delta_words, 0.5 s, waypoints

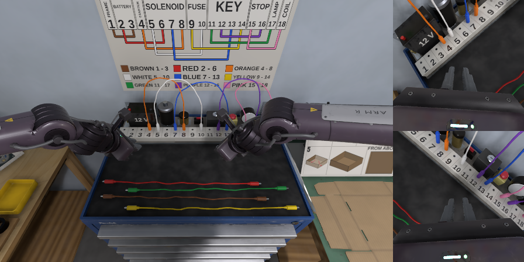R 87 498 417, -23 80 56, 71 -26 66, 18. L -207 497 419, 23 79 56, 71 26 -66, 18. Base. Head 0 46. Camera 585, 0 72 70, 100 0 0

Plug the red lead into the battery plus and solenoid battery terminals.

R right 69 down 16 near 71 tipnear 18 ccw 17 tipright 23 L left 54 down 16 near 67 tipnear 18 cw 18 tipleft 24 B500500500
